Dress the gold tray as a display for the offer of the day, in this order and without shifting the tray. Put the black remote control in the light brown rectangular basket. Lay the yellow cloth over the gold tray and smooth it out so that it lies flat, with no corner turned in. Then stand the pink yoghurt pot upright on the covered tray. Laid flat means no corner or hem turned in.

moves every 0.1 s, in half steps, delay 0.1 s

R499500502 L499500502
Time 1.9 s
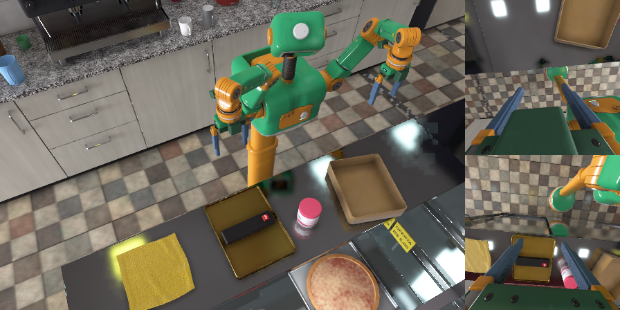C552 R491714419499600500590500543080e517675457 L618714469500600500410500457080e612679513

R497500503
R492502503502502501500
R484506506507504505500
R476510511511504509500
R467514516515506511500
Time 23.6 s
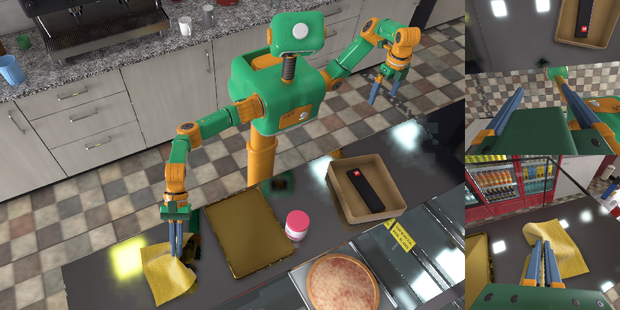C552 R452743347498569427400501504005e457720439 L618714469500600500410500457080e612679513

hold
hold
R502496505
R515496511
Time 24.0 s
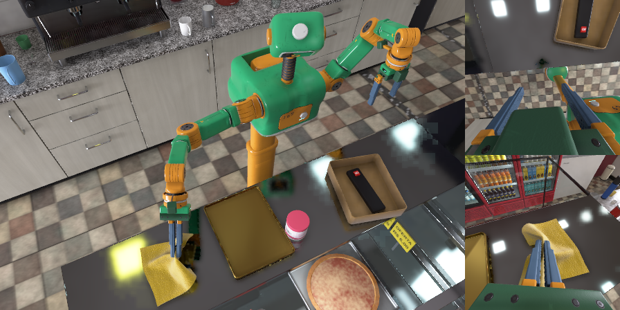C552 R452743347498569427400501504005e457720439 L617714469500600500410500457080e612679513

R538498523
R561498535
R578498542
R587496546
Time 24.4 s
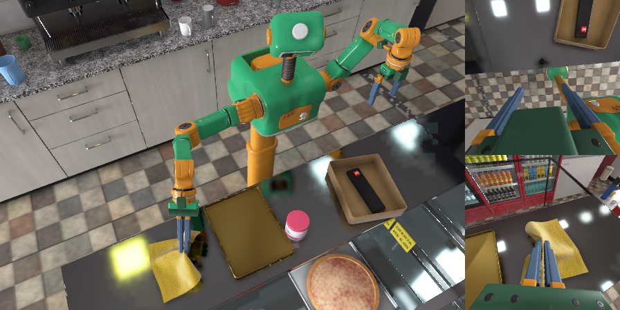C552 R461743352497568427400500504005e454723443 L617714469500600500410500457080e612679513

R588498548
R587498546
R587500546
R587500546501498498500
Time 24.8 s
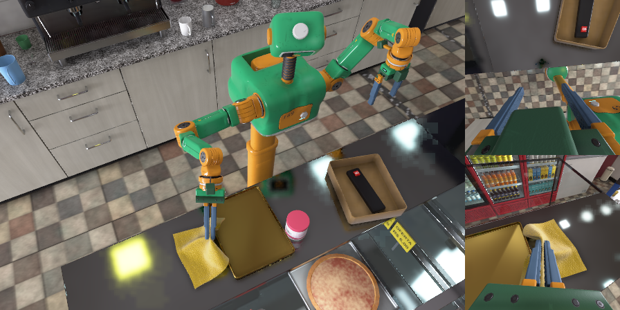C552 R480742361497568427400500504005e454723443 L617714469500600500410500457080e612679513

R590498545
R590500545
R589500546e529464469
R587498546e538454466
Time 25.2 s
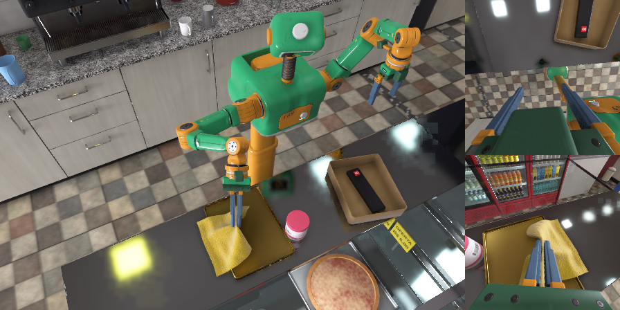C552 R499742371497567426400500504005e458718437 L617714469500600500410500457080e612678513

R585498545e545452465
R577500539
R560500532
R535510519
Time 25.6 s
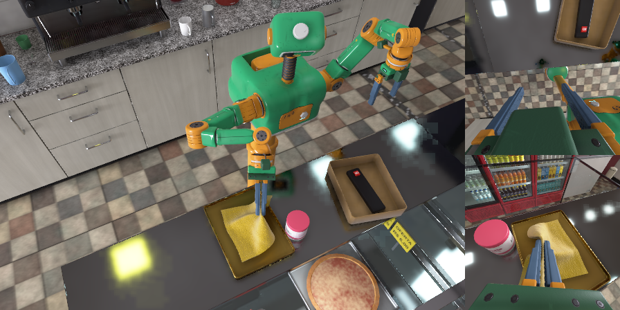C552 R516742379497568426400500504005e468708430 L618714469500600500410500457080e612679513

R507524505
R488534497
R482536497
R487526499500500500525
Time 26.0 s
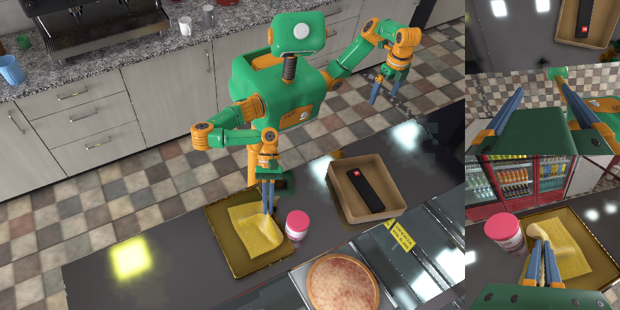C552 R517748380498568427400501503005e467712430 L618714469500600500410500457080e612679513

R496510500
R499502502500500500540
R501500503500500500540
R501500503500500500540
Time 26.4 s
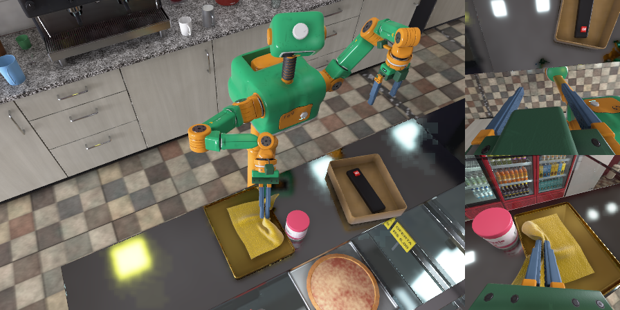C552 R516750379498568427400501503007e466713430 L618714469500600500410500457080e612679513

R499500502500500500537
hold
R498500504
R499484506
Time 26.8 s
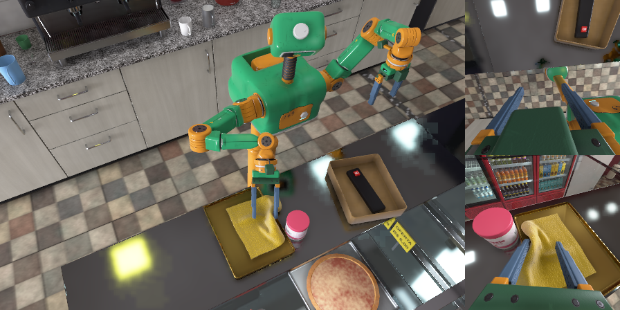C552 R516750379498568427400501503055e466713430 L618714469500600500410500457080e612679513

R502454512
R493440510504498500500
R475446502511494500500
R456466490517488501460
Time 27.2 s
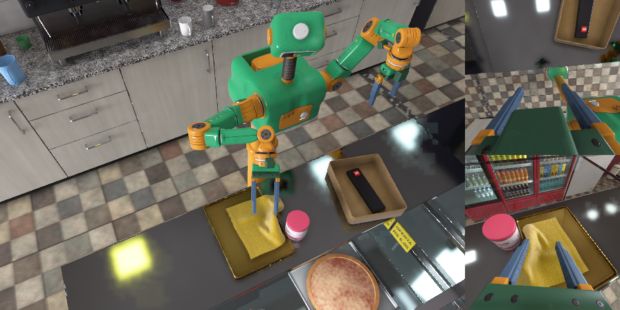C552 R515741381499570429400501502055e465710432 L618714469500600500410500457080e612679513

R438492476523484501460
R433508469523482501460
R443512471519484502475
R461510484513490501500
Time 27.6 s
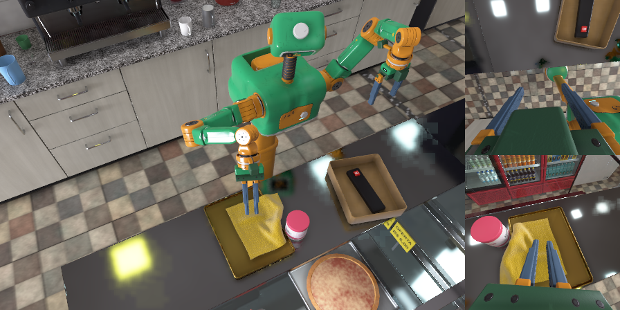C552 R503739375507581442401501489000e460714436 L617714469500600500410500457080e612679513

R484504496506496502500
hold
hold
hold
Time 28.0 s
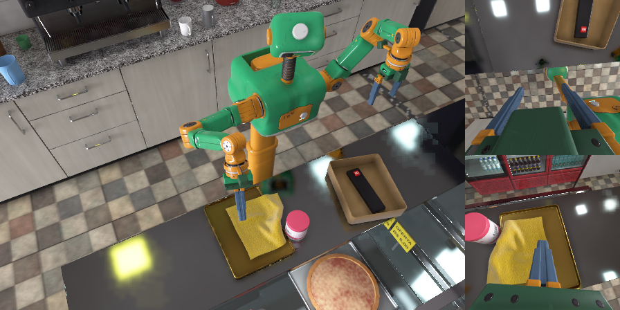C552 R499740374509584446401501486000e460714436 L618714469500600500410500457080e612679513

hold
R497500501
hold
hold
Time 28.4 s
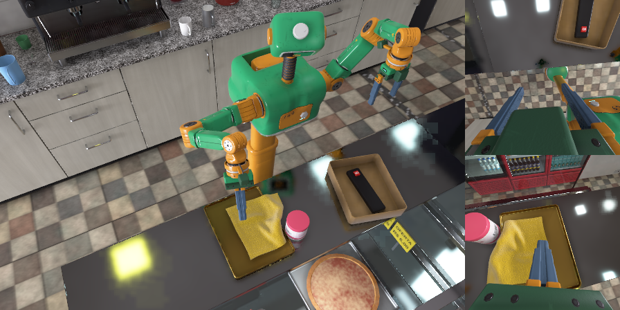C552 R499740373508584446401501486000e460714436 L617714469500600500410500457080e612679513

hold
R512522497
R521548492
R518556493
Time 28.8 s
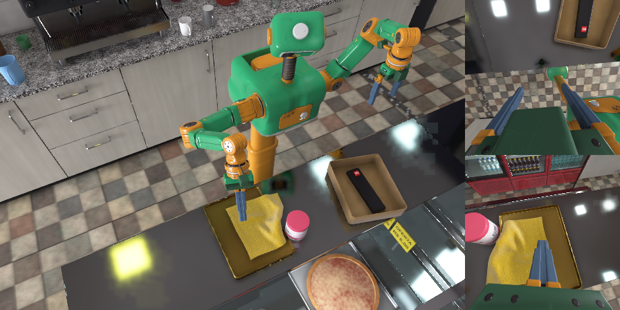C552 R501744372508584446401501486000e460715435 L617714469500600500410500457080e612679513

R515554495
R509548499
R499538502
R482522497
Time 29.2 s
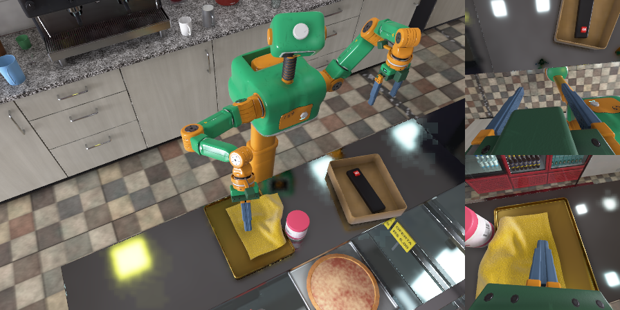C552 R503755371508584446401501486000e460719435 L618714469500600500410500457080e612679513

R466506488
R455504483
R452504480
R454504480
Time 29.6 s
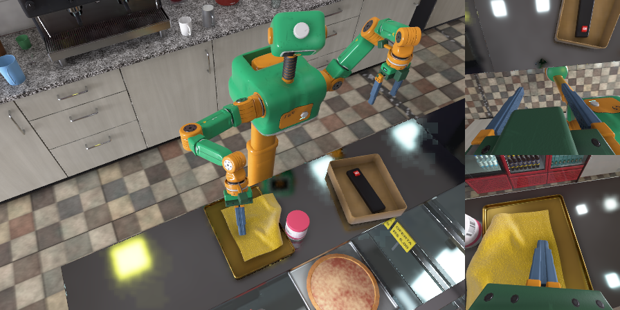C552 R496757368509584446401501486000e457720438 L618714470500600500410500457080e612679513

R460504483
R474504489
R488504497
hold
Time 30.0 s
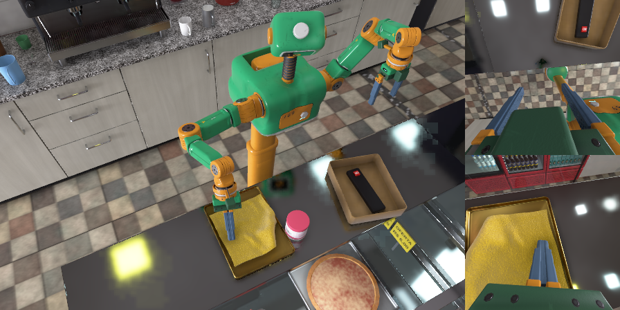C552 R490757365509584446401501486000e457721438 L618714470500600500410500457080e612679513

hold
R498478499
R505454498
R537456494
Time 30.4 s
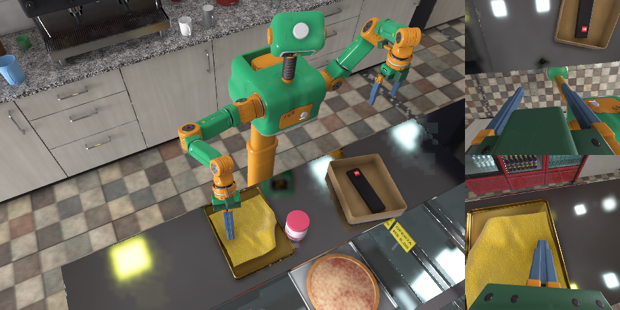C552 R490752364509584446401501486000e458719437 L617714469500600500410500457080e612679513

R571472491
R587488489
R583500489
R558516492
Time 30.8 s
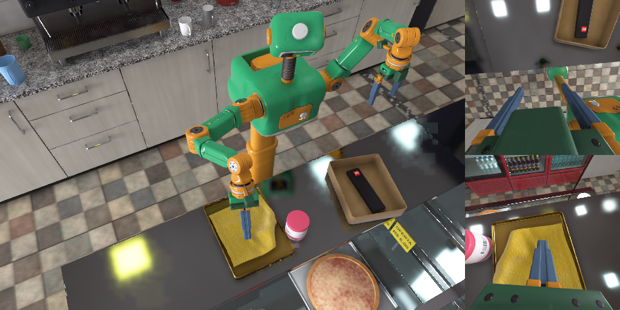C552 R507749362508584447401500486000e468714429 L618714469500600500410500457080e612679513

R531528498498500499500
R510536502
R498534504
R483522508
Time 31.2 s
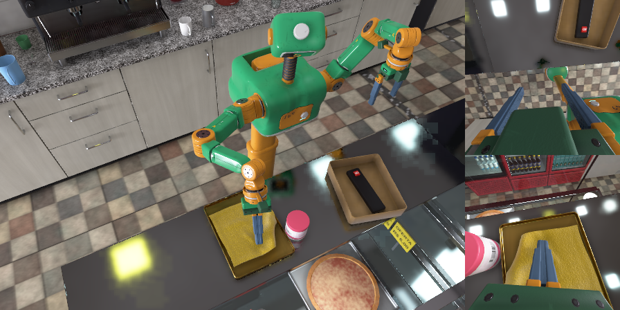C552 R511756361508584446401500487000e469716427 L617714469500600500410500457080e612679514

R471508512
R465502516
R462502517
R461502514
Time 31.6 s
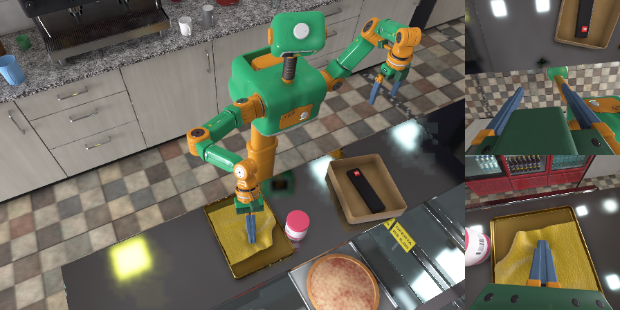C552 R505757363508583445401501486000e463718432 L618714470500600500410500457080e612679513

R461504514
R463504515502500501500
R467504512
R479504508
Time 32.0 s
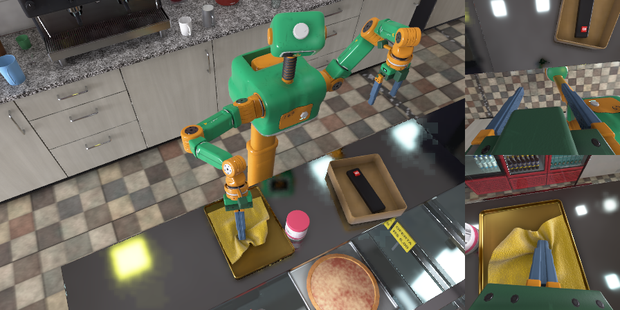C552 R497757366509583446401501486000e459720436 L618714470500600500410500457080e612679513

hold
R496504500
hold
R497500501502498501500
R497482501502486501500
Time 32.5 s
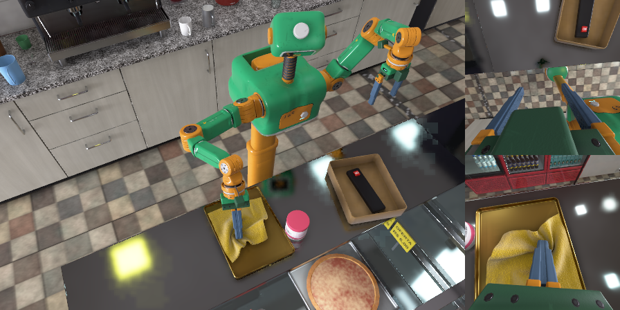C552 R496757366508584446401501486000e459720436 L618714470500600500410500457080e612679513

R499462502504474502500
R507454503504466502500
R516456504503464503500
R527468503503464503500
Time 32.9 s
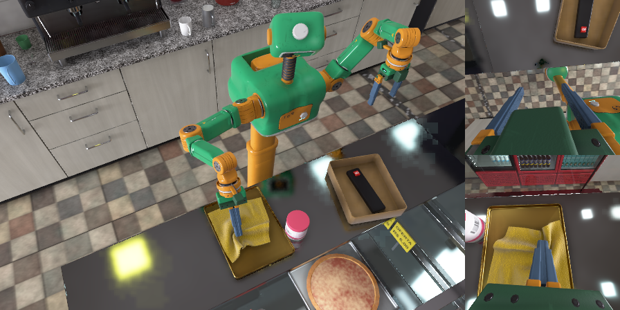C552 R497749366518585451406501466000e460718435 L617714469500600500410500457080e612679513

R538482499504464502500
R547494496504464502500e526482480
R553500494501466503500e528482479
R552506496501466503500
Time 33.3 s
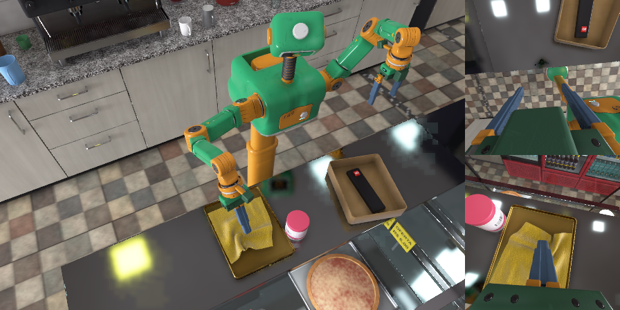C552 R506746365529587461419500441000e466714430 L618714469500600500410500457080e612679513

R546514500502466501500
R532526503502478501500
R517536505500492500500
R506540507
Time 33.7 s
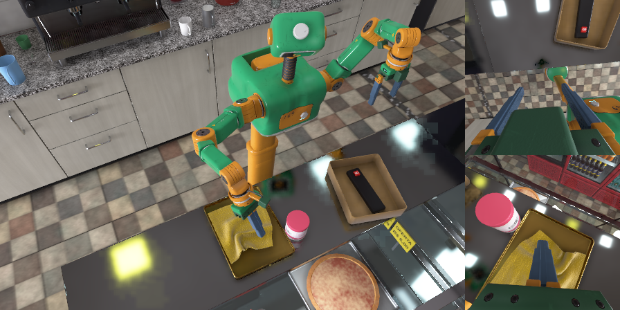C552 R515750365535588469433501426000e470714427 L618714469500600500410500457080e612678514

R502538505
R513524499
R528506495
R538500492
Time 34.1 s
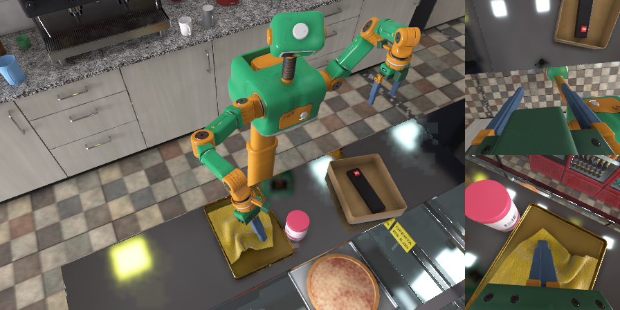C552 R517757365536588468433501426000e470716426 L617714469500600500410500457080e612678513

R541502489
R540500489
R540500489
R537500490
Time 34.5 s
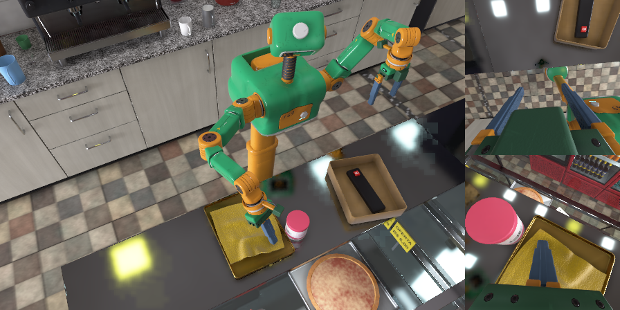C552 R525757362535588469433501426000e477715422 L618714469500600500410500457080e612678513

R532500492
R519500497
R506500501
hold
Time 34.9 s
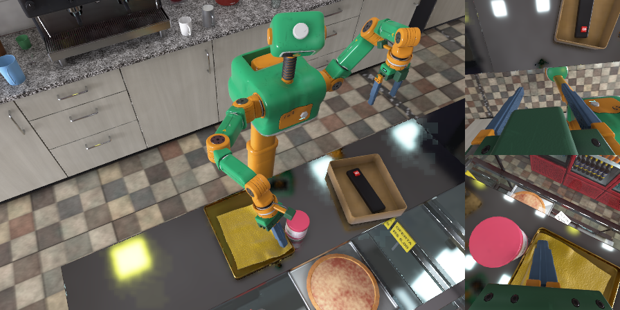C552 R531757360535588469433501426000e481714421 L618714469500600500410500457080e612678513

hold
R497470503
R489444506
R464444519500506500500
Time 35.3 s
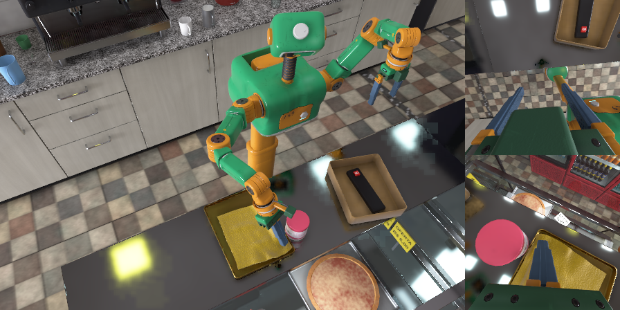C552 R530751360536588469433501426000e481712421 L618714469500600500410500457080e612679514

R434458533500512500500
R414478539500518500500
R406496543500520500500
R405504544502518501500
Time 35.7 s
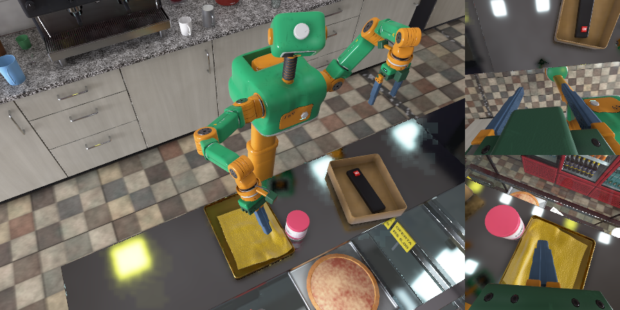C552 R513745368532587463424500435000e467713429 L617714470500600500410500457080e612679514

R407506541504518502500
R416510538504520502500
R429518535504518502500
R450530525502510501500
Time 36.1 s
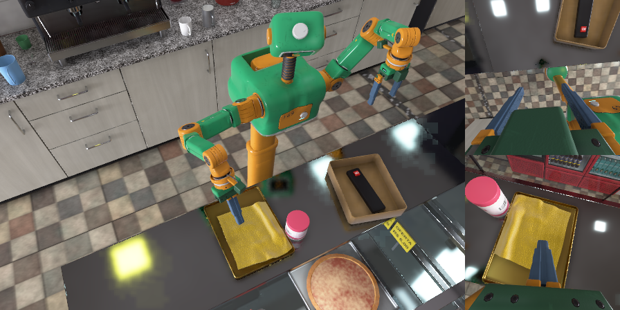C552 R494747375527588460416501446000e456720439 L617714469500600500410500457080e612679513

R471540516
R487544510
R493542506
R482526506
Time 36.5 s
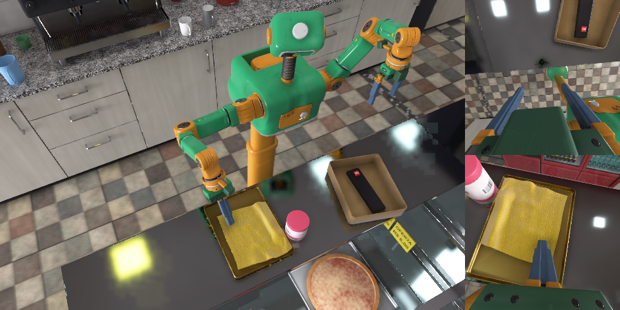C552 R490756377526588460415501447000e453724444 L617714469500600500410500457080e612678513

R467506506
R457506504
R458506502
R471506503
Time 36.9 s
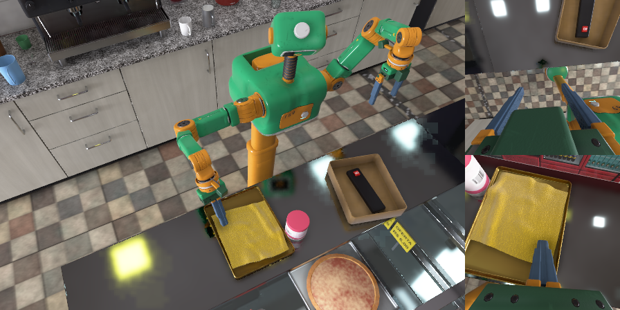C552 R483757378526588460415501447000e452725446 L618714470500600500410500457080e612678513

hold
hold
hold
R500476500
R509450495
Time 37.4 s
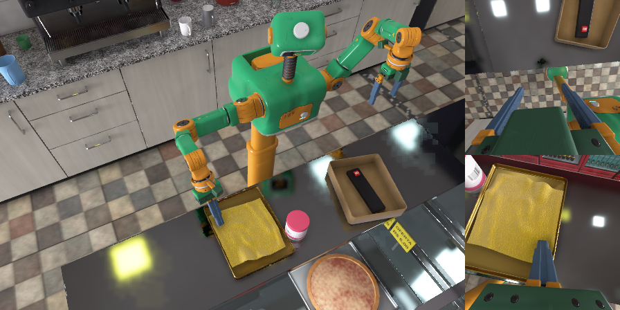C552 R482756378526588460415501447000e452725446 L618714470500600500410500457080e612679513

R538450483502496501500
R569462475500492500500
R587478470497490501500
R595490466497488501500
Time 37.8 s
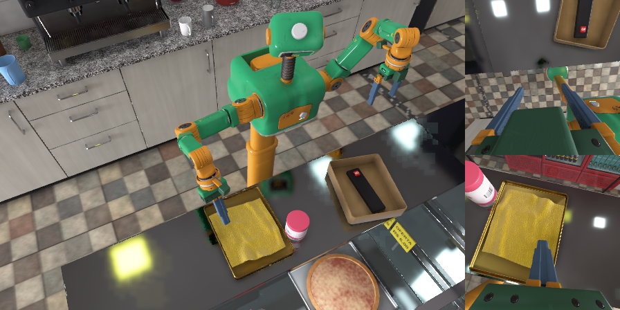C552 R492747373527588462417501444000e459718436 L617714469500600500410500457080e612679513

R594496464498488499500
R592498463498490499500
R587502465496490498500
R578508470496488498500
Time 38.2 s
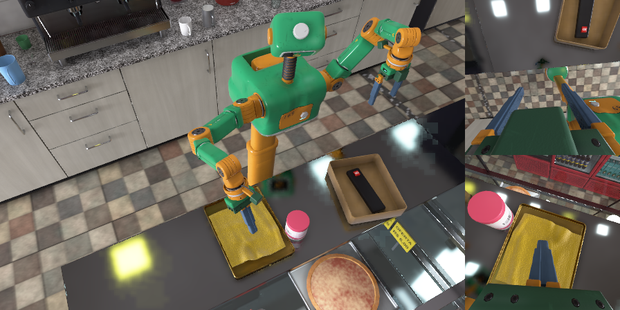C552 R513747365529589465423501437000e472714426 L618714469500600500410500457080e612678514

R557520479
R535532489
R517538496
R508538501
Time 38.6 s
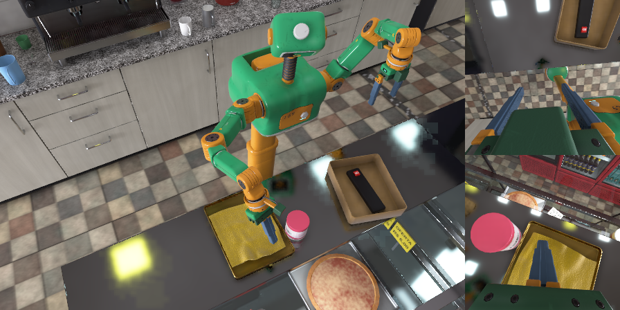C552 R524753360531589466425500433000e477715422 L618714469500600500410500457080e612679514

R510522507
R516502509
R507476509e507484499
R494448508e505474504
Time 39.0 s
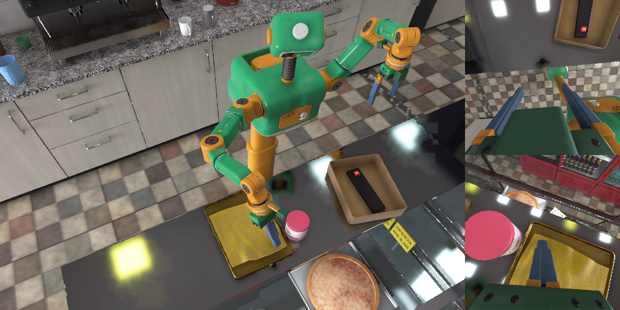C552 R526756361532588465425500434000e477715422 L617714469500600500410500457080e612679514

R487426510
R489414515
R502416525
R520426535500498500540
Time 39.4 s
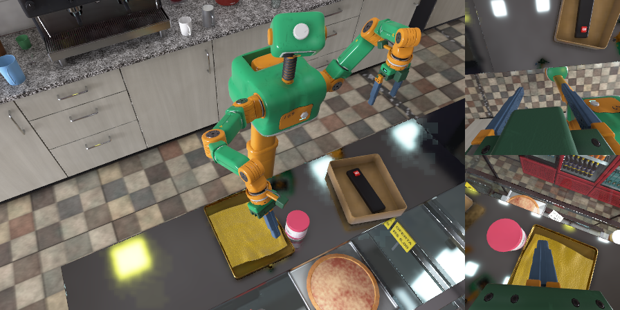C552 R524739363532588465425500433000e479708423 L617714469500600500410500457080e612679514

R543462547500500500540
R562496554500500500540
R558508547501500498540
R546506530501498498539
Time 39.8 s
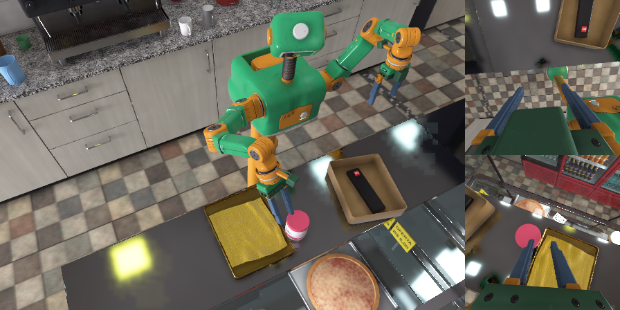C552 R534733373531588464425500433051e481705424 L618714469500600500410500457080e612679513

R524504515
R506502507
hold
hold
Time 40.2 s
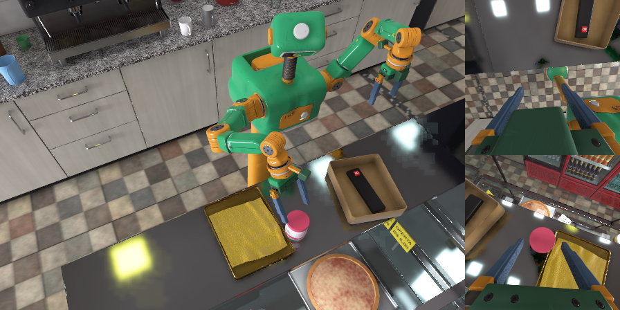C552 R539733375532588465426500433080e482705423 L618714469500600500410500457080e612679514

hold
hold
R501502503
hold
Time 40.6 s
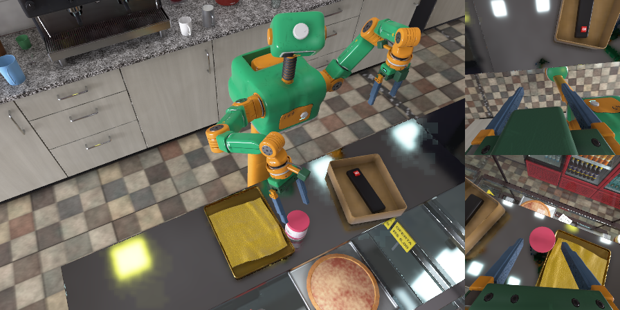C552 R539734375532588465426501433080e482705423 L618714469500600500410500457080e612679514

R499500502
hold
R499500502
hold
R502512501
R509532495
